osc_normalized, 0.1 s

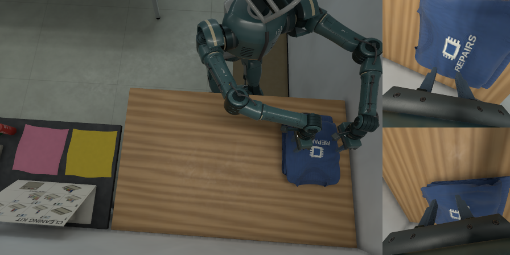R 585 26 966, 27 -1 -96, -92 30 -26, 44. L 644 215 958, 25 -5 -97, -92 30 -25, 44. Base. Camera 582 -467 2018, -21 6 -98, 31 95 -1

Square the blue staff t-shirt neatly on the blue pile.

[0.000, 0.002, 0.001, 0.000, 0.000, 0.000, 0.21, 0.000, 0.000, 0.000, 0.000, 0.000, 0.000, 0.20, -0.012, -0.032, 0.010]
